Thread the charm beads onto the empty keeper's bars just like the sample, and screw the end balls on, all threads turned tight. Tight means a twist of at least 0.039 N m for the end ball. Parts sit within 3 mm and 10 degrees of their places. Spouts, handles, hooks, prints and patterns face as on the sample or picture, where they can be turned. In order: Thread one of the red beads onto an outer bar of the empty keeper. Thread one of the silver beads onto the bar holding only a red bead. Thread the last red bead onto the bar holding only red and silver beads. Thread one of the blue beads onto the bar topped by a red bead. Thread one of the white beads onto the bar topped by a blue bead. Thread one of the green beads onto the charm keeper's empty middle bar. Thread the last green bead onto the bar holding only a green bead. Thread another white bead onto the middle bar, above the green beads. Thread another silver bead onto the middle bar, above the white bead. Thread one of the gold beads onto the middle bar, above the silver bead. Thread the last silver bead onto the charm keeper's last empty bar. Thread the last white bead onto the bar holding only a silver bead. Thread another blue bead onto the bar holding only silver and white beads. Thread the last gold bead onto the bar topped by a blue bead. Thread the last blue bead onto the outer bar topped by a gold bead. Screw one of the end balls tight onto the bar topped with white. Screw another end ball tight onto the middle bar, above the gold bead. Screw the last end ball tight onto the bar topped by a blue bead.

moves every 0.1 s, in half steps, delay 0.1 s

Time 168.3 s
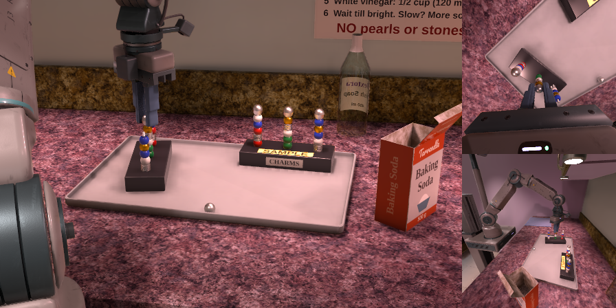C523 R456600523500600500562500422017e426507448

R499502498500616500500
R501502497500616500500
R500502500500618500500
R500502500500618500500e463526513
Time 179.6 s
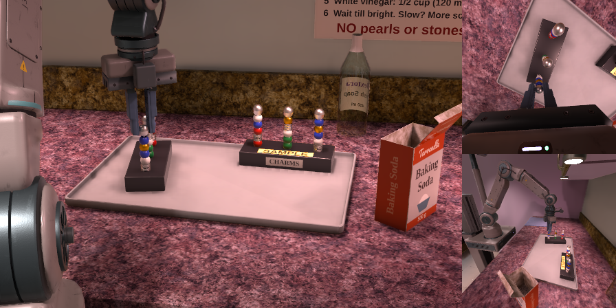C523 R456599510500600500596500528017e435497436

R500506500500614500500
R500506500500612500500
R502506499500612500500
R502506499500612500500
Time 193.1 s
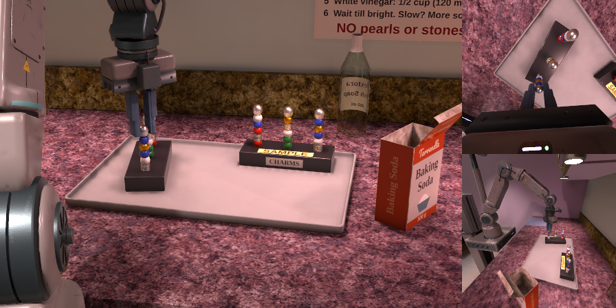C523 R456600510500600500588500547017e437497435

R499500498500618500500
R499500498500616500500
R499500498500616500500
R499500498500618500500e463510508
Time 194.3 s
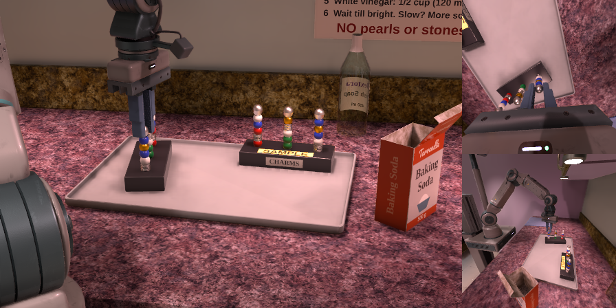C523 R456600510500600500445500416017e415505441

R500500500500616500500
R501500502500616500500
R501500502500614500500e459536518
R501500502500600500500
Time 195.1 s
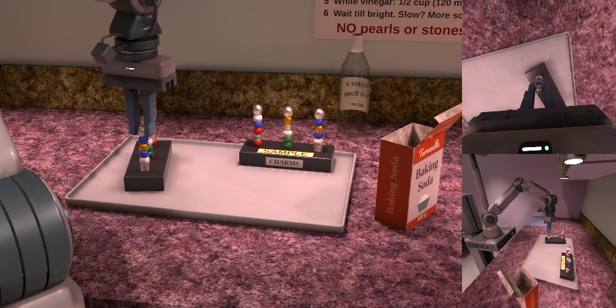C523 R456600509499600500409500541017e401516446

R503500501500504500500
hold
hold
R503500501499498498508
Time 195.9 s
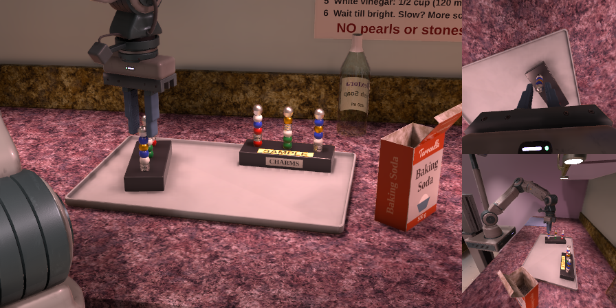C523 R456600510500600500411500545025e400517447

R500500500500442500500
R500500500501414502500
R500500500501400502500e529470487
R500500500500394500500
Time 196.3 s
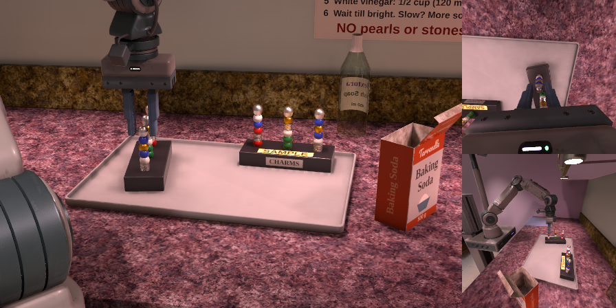C523 R456600510500600500400500499025e404513445

R500500500500392500500
R502498499500392500500
R502498499500392500500
R499500498501392502500e532480488
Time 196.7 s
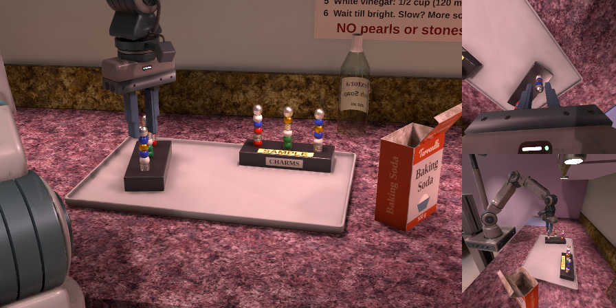C523 R456600510500600500432500427025e411507442

R500500500501392502500
R500500500500392500500
R500498500500392500500
R500500500500392500500
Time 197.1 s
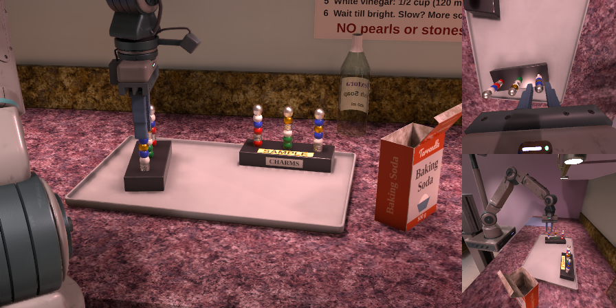C523 R456600510500600500506500400025e419503440

R500500500500392500500
R500500500500392500500
R500500500500394500500
R500498500500394500500
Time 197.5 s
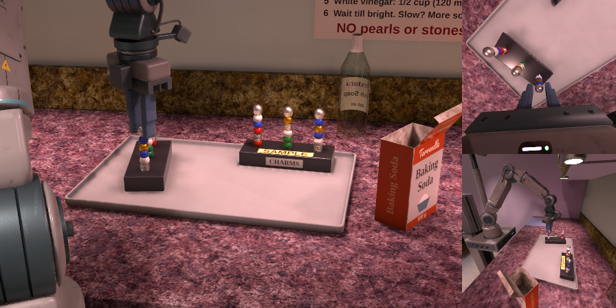C523 R456600510500600500577500436025e426499437

R500500500498392501500e523494496
R500500500498392501500
R500500500500392500500
R502498499500392500500
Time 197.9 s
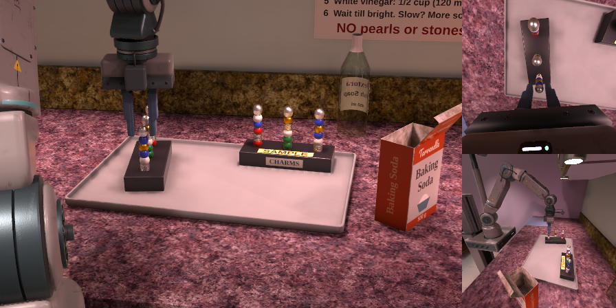C523 R456600510500600500599500511025e432498436

R501500497500392500500
R498500501500392500500
R498500501500392500500
R500500500500402500500
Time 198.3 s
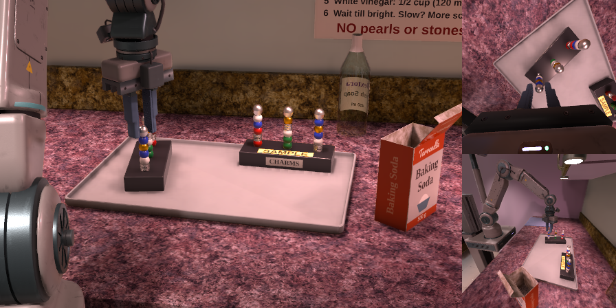C523 R456600510500600500560500580025e438497435

R502500499500420500500e511500498
R502500499500444500500
R497500499498470501500
R500500500498488501497
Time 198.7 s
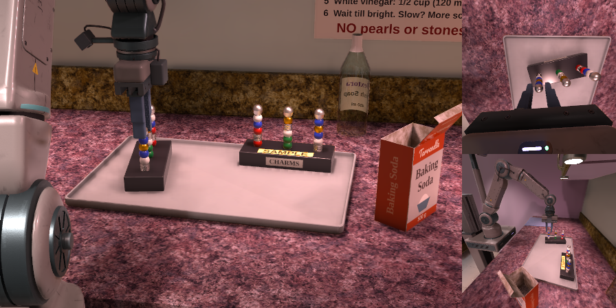C523 R456600510500600500511500599025e441497434

R503500501500498500496
R500500500
R500500500500500500497
R500500500
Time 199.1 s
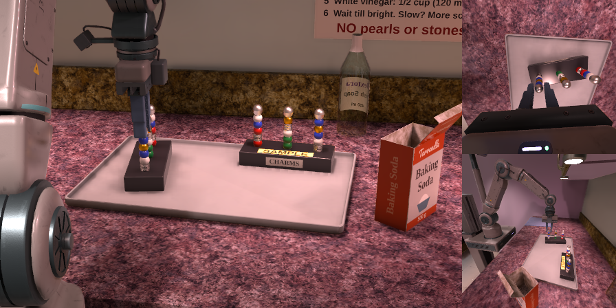C523 R456600510500600500509500600018e442497435

R500500500500500500497
hold
hold
R500500500500514500500
R500502500500540500500
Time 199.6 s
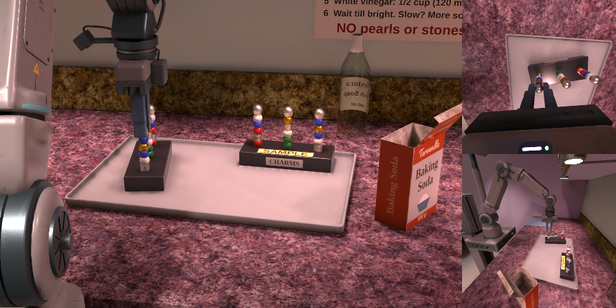C523 R456600510500600500510500600017e442497435

R500502500500570500500
R500502500500598500500
R500502500500612500500
R500502500502616499500
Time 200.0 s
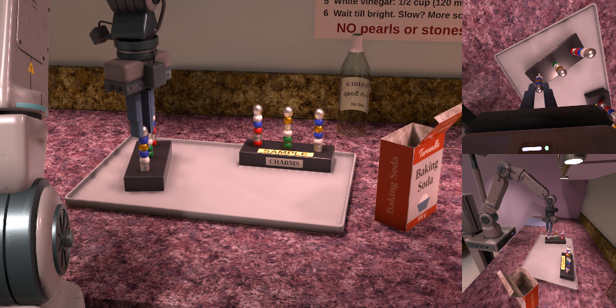C523 R456600510500600500563500578017e439497435

R500502500500618500500
R500502500500618500500e466506509
R500502500500618500500
R499502498500616500500
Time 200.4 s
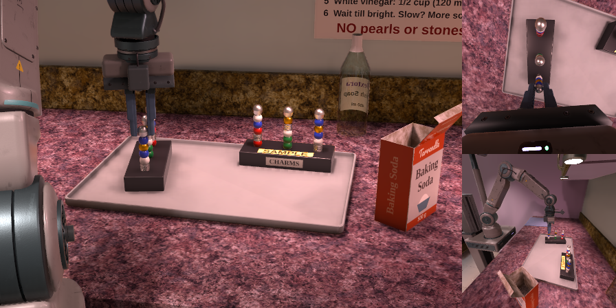C523 R456600510500600500600500501017e433498436

R499502498500616500500
R499502498500618500500
R499502498500618500500e462516511
R499502498498616501500
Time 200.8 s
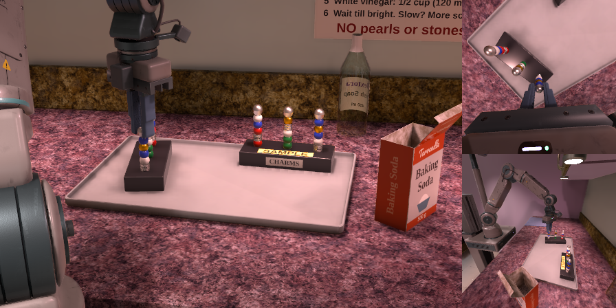C523 R456600510500600501564500423017e427499437

R500502500498616501500
R500502500500618500500
R500502500499618498500
R500502500500616500500e457524514
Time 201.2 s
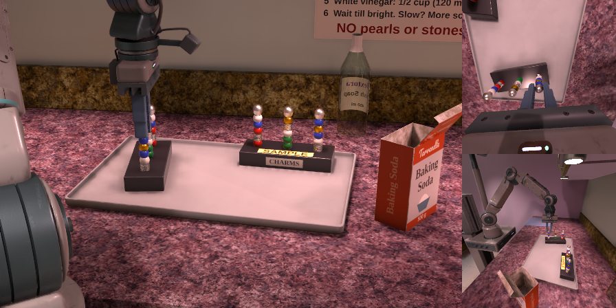C523 R456600510500600500482500402017e419503440

R500504500500616500500
R500504500500616500500
R500504500499618498500
R500504500499618498500
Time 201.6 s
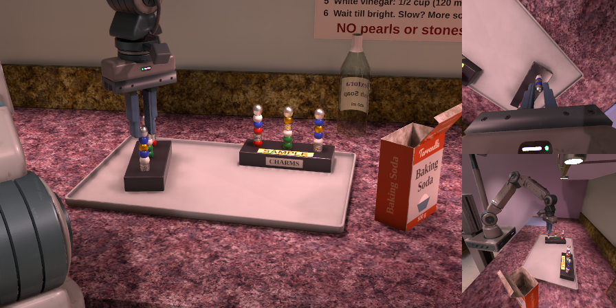C523 R456600510500600500413500451017e410508442

R500504500500606500500
R501502502500590500500e467530515
R501502502500568500500
R501502502500546500496
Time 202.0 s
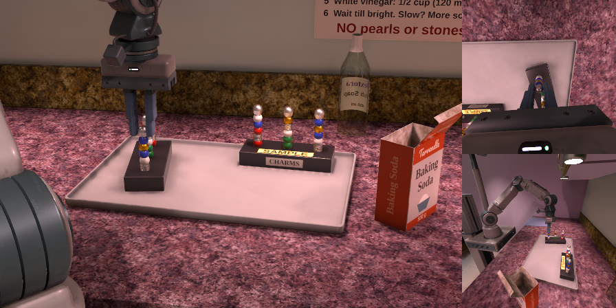C523 R456600510500600500403500523018e402514445

R500502500500526500508
hold
hold
hold
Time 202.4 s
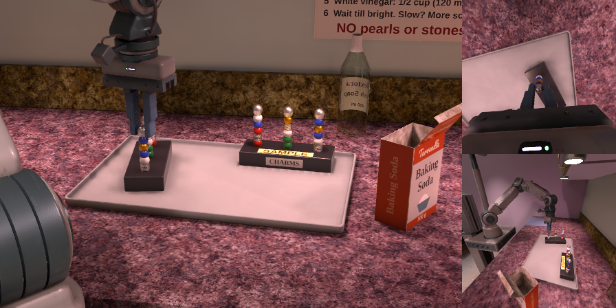C523 R456600510500600500408500538017e400516446

hold
R500502500500504500492
R500504500500506500500
R499504498500508500500
R499502498498510501500
R500502500498508501500
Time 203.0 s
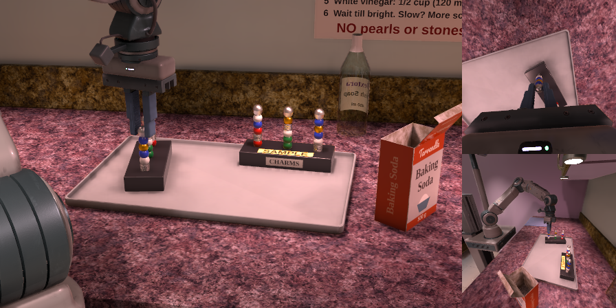C523 R456600510500600501409500542017e400517446

hold
hold
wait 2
R500502500500500500512
hold
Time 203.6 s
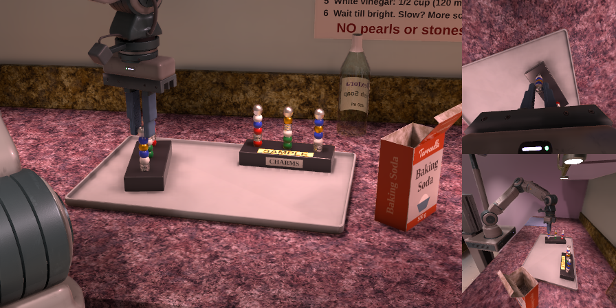C523 R456600510500600500411500545016e400517447

hold
hold
R502494499
R500486500
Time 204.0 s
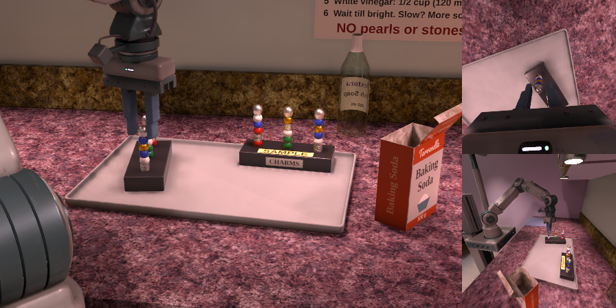C523 R456600510500600500411500545028e400517447

R500470500500500500515
R500456500
R500446500500500500531
R502444499
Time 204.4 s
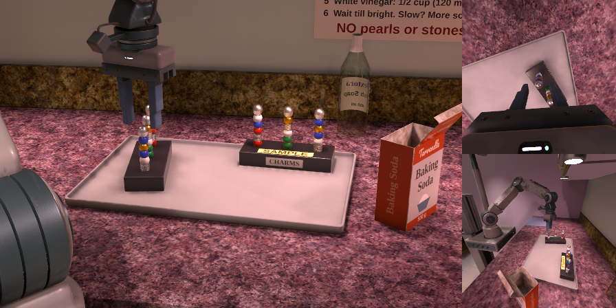C523 R456594510500600500411500545043e401515445

R500450500500500500510
R502464499
R500480500
hold
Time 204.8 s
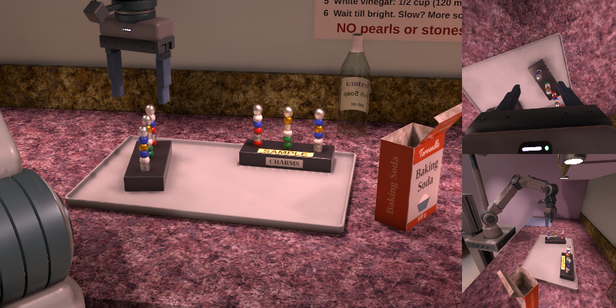C523 R456584510500600500411500545078e402511442

hold
R500500500
hold
hold
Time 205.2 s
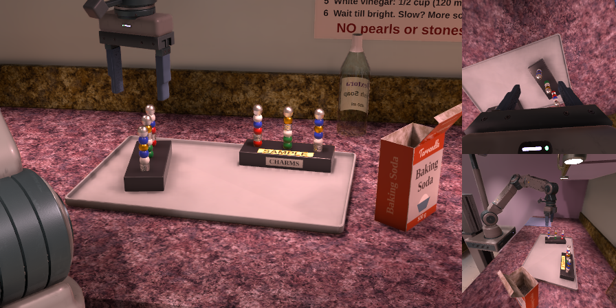C523 R456583510500600500411500545078e402511442

hold
hold
hold
hold
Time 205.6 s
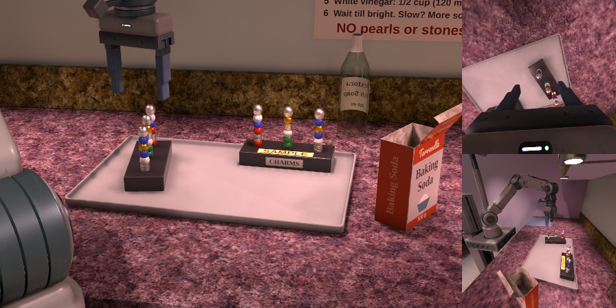C523 R456583510500600500411500545078e402511442

done
